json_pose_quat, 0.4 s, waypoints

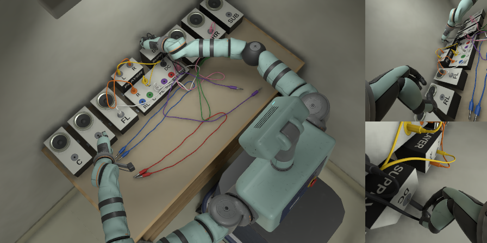R 812 -128 141, 74 -45 -50, 52 85 0, 0, tips 13 33 91, 16 45 92, 6 38 53. L 557 315 231, 23 -12 -97, -84 47 -26, 12, tips 14 -22 90, 14 -57 91, 6 -37 62. Base. Camera 133 384 1421, 23 -25 -94, -73 -68 0
{"right": {"position": [0.812, -0.128, 0.141], "rotation": [0.481, 0.235, 0.833, -0.137], "gripper": 0.000, "thumb": [0.013, 0.033, 0.091], "index": [0.016, 0.045, 0.092], "middle": [0.006, 0.038, 0.053]}, "left": {"position": [0.557, 0.315, 0.231], "rotation": [0.067, -0.501, 0.856, -0.111], "gripper": 0.012, "thumb": [0.014, -0.022, 0.090], "index": [0.014, -0.057, 0.091], "middle": [0.006, -0.037, 0.062]}, "base": [0.000, 0.000, 0.000]}

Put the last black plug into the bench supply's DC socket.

{"right": {"position": [0.799, -0.126, 0.138], "rotation": [0.481, 0.235, 0.834, -0.137], "thumb": [0.019, 0.055, 0.075], "index": [0.021, 0.025, 0.075], "middle": [0.005, 0.038, 0.052]}, "left": {"rotation": [0.066, -0.501, 0.856, -0.111], "thumb": [0.014, -0.021, 0.090], "index": [0.014, -0.056, 0.091], "middle": [0.006, -0.036, 0.062]}}
